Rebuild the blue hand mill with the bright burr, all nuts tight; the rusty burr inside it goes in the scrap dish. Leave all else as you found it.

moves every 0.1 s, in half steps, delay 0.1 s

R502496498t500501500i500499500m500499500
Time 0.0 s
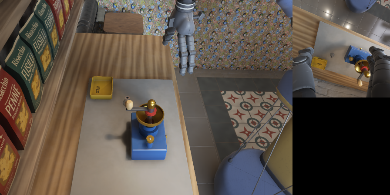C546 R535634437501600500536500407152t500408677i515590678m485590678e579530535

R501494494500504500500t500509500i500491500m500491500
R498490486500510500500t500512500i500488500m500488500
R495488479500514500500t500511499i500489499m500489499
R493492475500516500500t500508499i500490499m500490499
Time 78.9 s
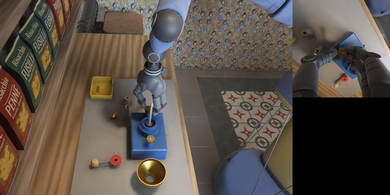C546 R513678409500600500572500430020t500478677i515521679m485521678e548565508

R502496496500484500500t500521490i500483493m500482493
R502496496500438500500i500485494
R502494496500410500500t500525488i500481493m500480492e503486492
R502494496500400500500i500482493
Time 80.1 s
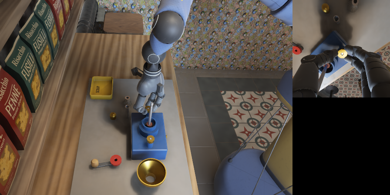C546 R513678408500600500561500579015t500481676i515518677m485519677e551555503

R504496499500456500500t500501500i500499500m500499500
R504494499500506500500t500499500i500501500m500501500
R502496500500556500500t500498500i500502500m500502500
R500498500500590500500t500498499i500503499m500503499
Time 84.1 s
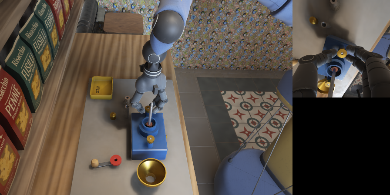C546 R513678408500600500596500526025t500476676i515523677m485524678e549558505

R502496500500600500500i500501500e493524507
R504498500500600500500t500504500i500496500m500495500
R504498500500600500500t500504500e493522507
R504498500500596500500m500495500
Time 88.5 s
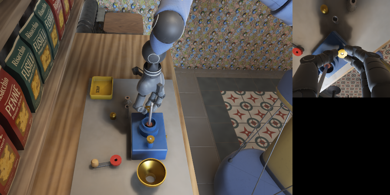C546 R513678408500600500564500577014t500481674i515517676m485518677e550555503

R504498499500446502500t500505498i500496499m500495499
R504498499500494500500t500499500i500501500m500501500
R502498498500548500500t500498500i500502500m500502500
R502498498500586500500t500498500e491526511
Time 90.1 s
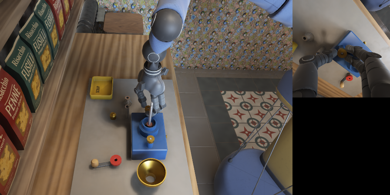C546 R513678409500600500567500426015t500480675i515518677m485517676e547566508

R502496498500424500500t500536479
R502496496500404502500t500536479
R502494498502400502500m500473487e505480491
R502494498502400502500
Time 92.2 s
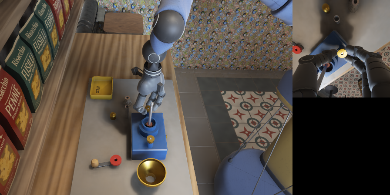C546 R513678408500600500580500560021t500477675i515521677m485520677e550557504

R502496500500604500500m500498499e491528509
R502498500500602500500t500501499m500498499
R502496502500600500500m500498499e493522507
R502496500500600500500t500505499i500495499m500498500
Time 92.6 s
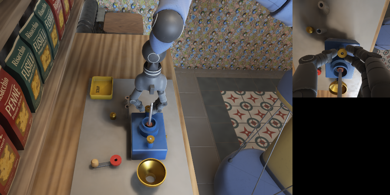C546 R513678408500600500600500499020t500478675i515521677m485519676e549561506

R504498502500600500500t500521492i500483494m500486495
R504500500500596500500t500534483i500472488m500474489e493524507
R504498500500566500500t500536480i500471486m500473488
Rt500536479i500469485m500472487
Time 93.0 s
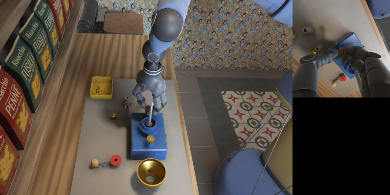C546 R512678409500600500575500434014t500481674i515519677m485517675e548565508

R504498499500474500500
R504498497500428500500
R504496497500404500500m500474488e503484490
R504496497502400500500
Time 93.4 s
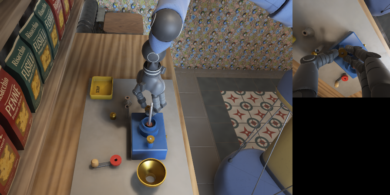C546 R512678409500600500586500449013t500481674i515519677m485516675e548563507

R504496497502398502500
R504498499500396502500e507480495
R504498499500394500500
R504496499502394500500
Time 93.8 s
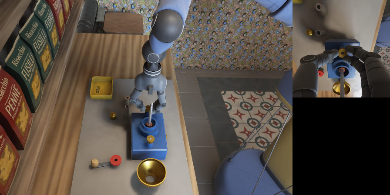C546 R512678408500600500600500510013t500481674i515519677m485516675e549560506

R504496499500394502500e506480487
R504498499500394502500
R504496499500396502500t500534481i500470486m500475488
R502498500500422500500t500517492i500485494m500487495e505484491
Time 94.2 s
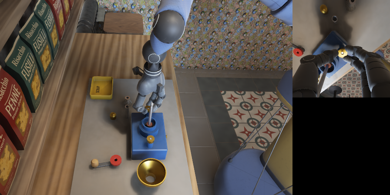C546 R513677408500600500566500575013t500482674i515519677m485516675e551555503

R502498500500462500500t500499500i500500501m500499500
R500498500500516502500t500499500i500502500m500501500
R500498500500564502500t500499500i500502500m500502500
R498498500500594500500
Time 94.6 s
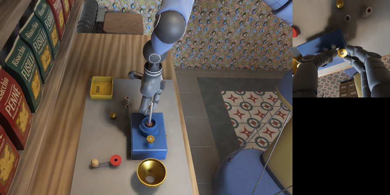C546 R513677408500600500542500591017t500479675i515520677m485517676e551552502

R500498500500604500500e491528511
R502498500500604500500
R502496500500602500500e493524511
R502496502500602500500t500501499m500498499
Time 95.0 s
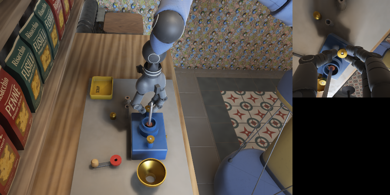C546 R513677408500600500594500534020t500478675i515522677m485520676e549559505

R502496502500602500500m500497499
R502498500500600500500t500496502i500500501m500503502e491528509
R504498500500600500500t500498501m500502501
R504498500500600500500t500515495i500487496m500489497e495518507
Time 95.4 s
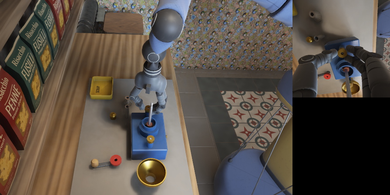C546 R513677409500600500593500462023t500476675i515522678m485521677e548564507

R504498502500582500500t500532485i500474489m500475490
R504496500500542500500t500537479i500469485m500470486
R502496498500494500500
R502496496500446500500t500535481i500472487
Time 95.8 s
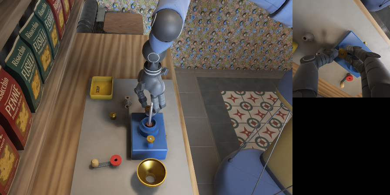C546 R513678409500600500566500425014t500481674i515517677m485518676e547565508

R503494494500414502500t500530485i500476489m500474489e503486492
R503494494500402502500t500527487i500479491m500477491
R503494494502400502500t500533482i500474488m500473488e503482488
R503496494502398500500t500536479i500471486m500470485e506476487
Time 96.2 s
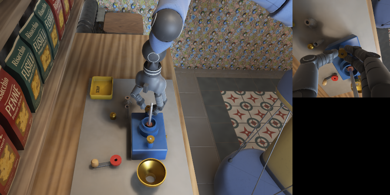C546 R513678409500600500597500475014t500481674i515517676m485518677e548562506

R503496494500396500500t500535480i500472487m500471486
R505494495500396500500
R504494497500396502500e505482491
R504496497500394502500t500534481i500474488m500472487
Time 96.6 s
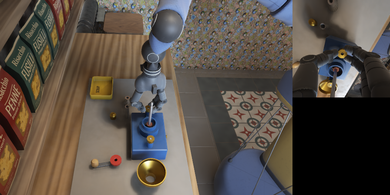C546 R513678408501600500592500539014t500481674i515517676m485518676e549558505

R504496497500394502500e507476489
R504496497500408502500t500523489i500482493m500481492
R504496497500446502500t500506498i500496499m500495499
R504496499500494500500t500499500i500501500m500501500
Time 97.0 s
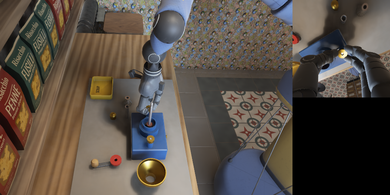C546 R513678408500600500543500590014t500481674i515517677m485518677e551553502

R502496498500548500500t500498500i500502500m500502500
R502498500500586500500t500498499e491524509
R502496500500604500500
R502496500500606500500
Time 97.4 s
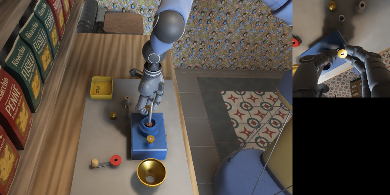C546 R513677408500600500563500578020t500478675i515521677m485521677e551554503

R502498500500604500500i500499499e491530511
R500498502500604500500
R502498500500602500500e493524509
R502498500500600500500
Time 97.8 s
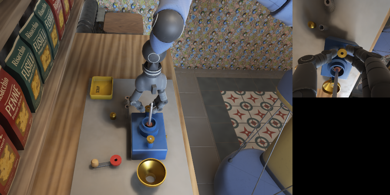C546 R513677408500600500599500514021t500477674i515520677m485521677e549560505

R504496500500600500500t500499503i500503501m500502501
R504498502500600500500e493526509
R504498500500592500500t500496502i500502501
R504496500500558500500t500514494i500487496m500487496
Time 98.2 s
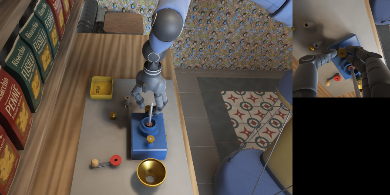C546 R513677409500600500583500444023t500476676i515522677m485522678e548564507

R502498498500516500500t500530485i500474490m500474490
R502498498500464500500t500501500i500500501m500499500e502492496
R502496496500424500500t500515494i500489496m500490496
R502496496500404502500t500530485i500477490m500479490
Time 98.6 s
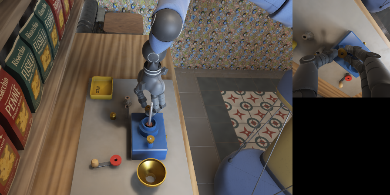C546 R513677409500600500574500432016t500479675i515518677m485517677e548565508

R502496498500400502500t500538478i500471485m500472486e503484490
R502496498502400500500t500536479i500472486m500474487
R502496496502398500500i500471487m500473488e505478489
R504496497500398502500t500535481m500474488
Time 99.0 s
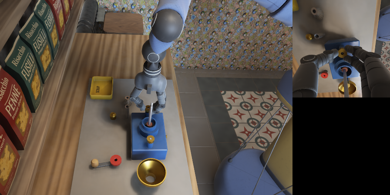C546 R512677408500600500600500496013t500481674i515518676m485516676e549561506

R504496497500396502500
R504496499500396502500e505480489
R504496499500396500500t500533482i500472487m500475489
R504496499500400500500t500528486i500476490m500479491
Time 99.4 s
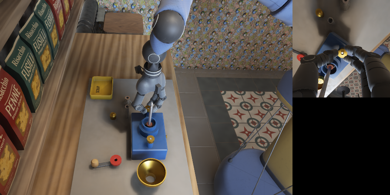C546 R513677408500600500576500565013t500481674i515518677m485516676e550556504

R502496498500430502500t500513495i500490497m500491497e505486493
R502496498500470502500t500499500i500501500m500501500
Rt500498500i500502500m500501500
Rt500498500i500502500m500502500
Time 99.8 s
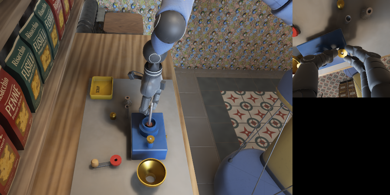C546 R513677408500600500535500594017t500479675i515520677m485518677e552552502

hold
hold
R502496500500538500500m500500499
R500496500500576500500i500500499
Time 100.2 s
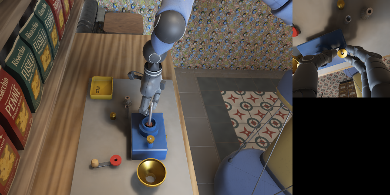C546 R513677408500600500538500593020t500478675i515521677m485520677e552552502

R500498500500594500500e491526511
R502498500500594500500t500500499
R502496500500594500500t500501499m500498499
R502496500500594500500e493524509
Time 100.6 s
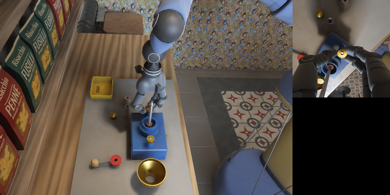C546 R513677408500600500591500542021t500477675i515522676m485520676e550558505

R502496500500594500500t500502500m500499500
R502496500500594500500t500495502i500499502m500504502
R502496500500594500500e493522509
R504496502500588500500t500504499i500498499m500498500
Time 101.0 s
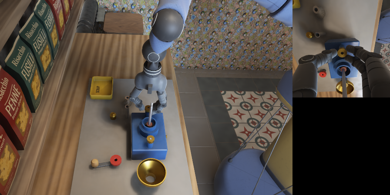C546 R512677409500600500597500475025t500474676i515522678m485523677e548562506

R504496500500556500500t500522491i500485493m500484494
R504498499500514500500t500536482i500474488m500472488e500500500
R502496498500464500500t500537479i500472487m500473487e505480491
R502494496500428500500t500536479i500471487m500473487
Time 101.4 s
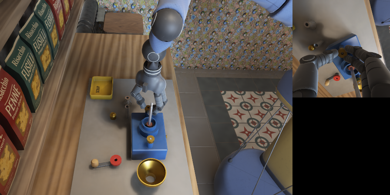C546 R512677409500600500592500462014t500481674i515518676m485517676e549561506

R504496497500408500500m500473488e505478489
R504494497500404502500
R504494497500404502500
R504496497502404502500e506480487
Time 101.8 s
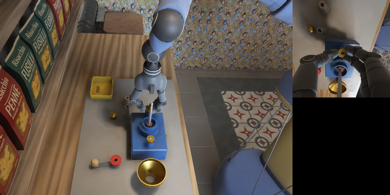C546 R513677408500600500597500526013t500481674i515518676m485516676e550557505

R504496497502404502500
R504494497500404502500e507478489
R504496499500406500500
R504494499500412500500
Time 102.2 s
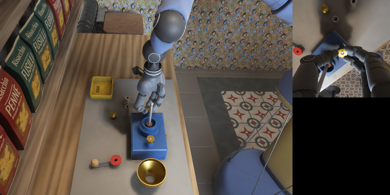C546 R513677408500600500564500577013t500481674i515518676m485516676e551553502

R504492499500444500500
R502488500500478502500e499508508
R502488500t500534481i500472487m500475488
Rt500529485i500476489m500479490
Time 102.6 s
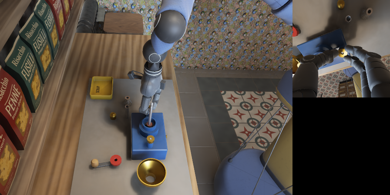C546 R513677408500600500535500594014t500481674i515518676m485516676e552550501

Rt500530484i500475489m500478490
Rt500534481i500472487m500475488
R502490498t500536480i500470486m500473487
R502494498
R502500498t500528486i500477490m500480491
R502500498t500510496i500492497m500493497
R502500498500506500500t500499500i500501500m500501500
R502500498498538500500t500498500i500502500m500502500
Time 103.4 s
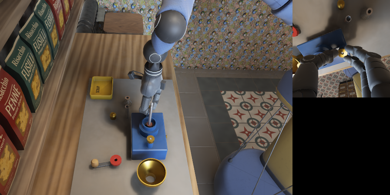C546 R513677408500600500536500593015t500481674i515519677m485517676e552551502

R500498498498572500500t500498500
R500498500500590500500e489528509
R502496500500592500500
R502496498500592500500e493520509
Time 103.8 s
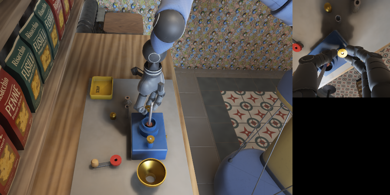C546 R513677408500600500571500571020t500478675i515522677m485520677e551555503

R502496500500592500500
R502496500500592500500
R502498502500594500500t500496502i500502501m500499502e491528509
R502498502500594500500t500504500i500497500m500498500
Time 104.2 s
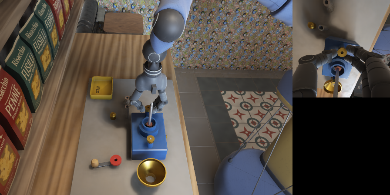C546 R513677408500600500600500503021t500477675i515522677m485519676e549561506

R504496500500586500500t500521492i500484495m500485495e495518507
R504496500500554500500t500535481i500472488m500474487
R504496499500514500500t500536478i500472486m500472486
R504494499500466500500t500537479i500470486m500473487
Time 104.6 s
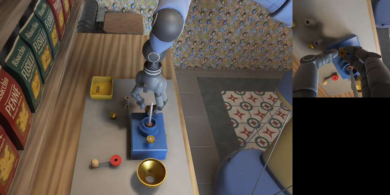C546 R512677408500600500590500455013t500481674i515519676m485515675e548563507

R504494497500428500500
R504494497500410500500i500469486e505480491
R504494497500406502500
R504494497502404502500
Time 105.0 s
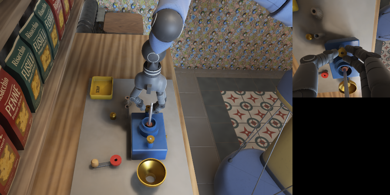C546 R513677408500600500600500494013t500481674i515519676m485514675e549560506

R504494499502404502500
R504494499500406500500e505482491
R504496499500406500500i500467484
R504498499500406500500
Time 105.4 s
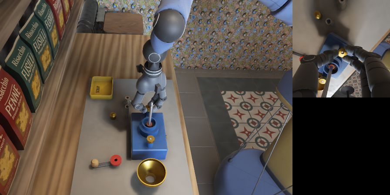C546 R513677408500600500581500558013t500482674i515519677m485514676e550556504

R504498499500414502500e507482491
R502494498500446502500
R502488498500478500500
hold
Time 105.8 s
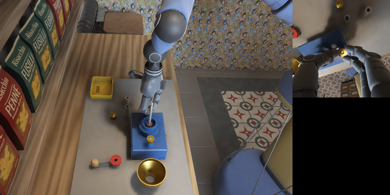C546 R513676408500600500537500593012t500482674i515520677m485514676e552551502

hold
hold
R502474498500502502500t500531483i500471486m500478490
R502456502500506502500t500526487i500475489m500482492
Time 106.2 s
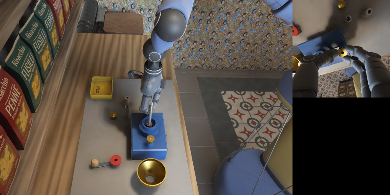C546 R513676408500600500535500594013t500482674i515520677m485514676e552550502

R506462519500516500500t500521491i500479492m500486495
R509488541500530500500t500517493i500483493m500489496
R512520568500550500500t500515494i500484494m500490497
R514546586500570500500t500514495i500485494m500491497e504544579
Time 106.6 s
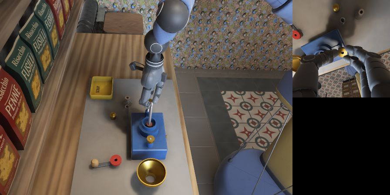C546 R514670412500600500545500589014t500481674i515520677m485515676e554550507

R515562593500582498500t500513495m500492497e504554581
R516568587500586500500t500513495i500486494m500493497e504560579
R514574580500584500500t500513495i500487495e505566573
R513578574500580500500t500512496m500494498e504566563
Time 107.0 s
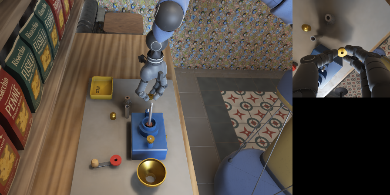C546 R517685432500600499589500545014t500480675i515519677m485515677e556563528

R509576558500564500500
R508568535502544500500
R506550515502524500500i500488495
R504528502
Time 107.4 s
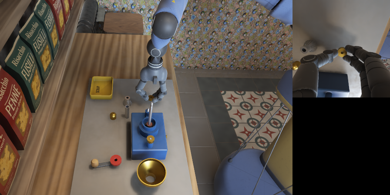C546 R518700443500600500600500505015t500480675i515519677m485515677e555573535

R502510500
hold
hold
Rt500509497i500491497m500496499
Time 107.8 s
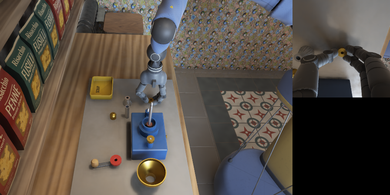C546 R518703443500600500600500504015t500480675i515520677m485515677e555574535

Rt500503499i500497499m500499500
Rt500499500i500501500m500501500
R504494499500500500500t500498500i500502500m500502500
R504472499t500497500i500503500m500503500
R502442498500504500500e513474510
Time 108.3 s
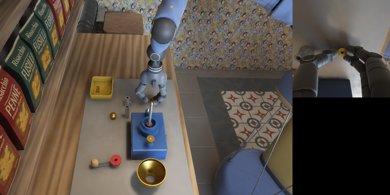C546 R518701443500600500600500503020t500477676i515522677m485518677e555573535

R503408494500514500500t500498500m500502500e517458506
R503390488500524500500m500505500e518454502
R501382478500530500500t500498501i500501501m500505501e515452492
R500386468500534498500e510452481
